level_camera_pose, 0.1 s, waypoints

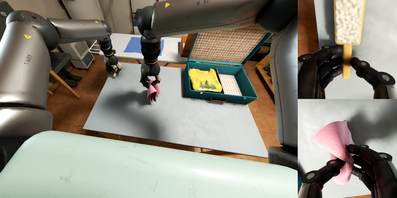R 9 433 370, 0 100 0, -96 0 27, 8, tips 0 -12 144, 23 9 145, 0 15 147, -23 9 146. L -258 544 582, -1 100 -1, 99 1 -17, 11, tips 0 14 144, 23 -16 146, 0 -15 146, -23 -14 146. Base. Head 8 58. Camera 575, 0 85 53, 100 0 0
R502608343500600500404500527008t500500500i500500500m500500500r500500500 L435636396499600499599501483011t500500500i500500500m500500500r500500500 B500500500 E500500

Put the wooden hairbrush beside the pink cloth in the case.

R502608343499600500404500526000t500508497i500499500m500492498r500497499 L435632396499600500599501483000t500489496i500507498m500506498r500507498 E497498
